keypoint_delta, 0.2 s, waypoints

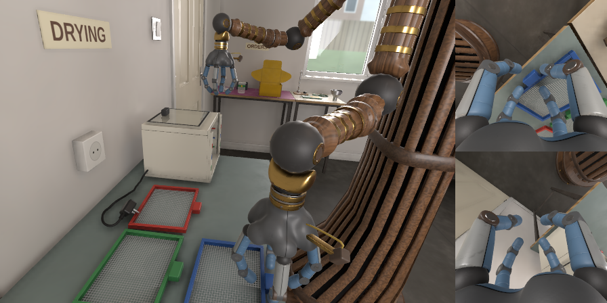R -29 197 1221, 0 100 0, -24 0 -97, 60, tips 0 -39 179, 40 0 179, 0 40 179, -40 0 179. L 115 423 372, -1 100 0, -10 0 -100, 58, tips 0 39 179, 40 0 179, 0 -39 179, -40 0 179. Base. Camera 450, 2 39 92, 100 -6 0

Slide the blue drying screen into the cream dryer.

R500500500501500504499500495t500500500i500500500m500500500r500500500 L500507500501499509499499491t500495500i496500500m500505500r504500500 B500500500
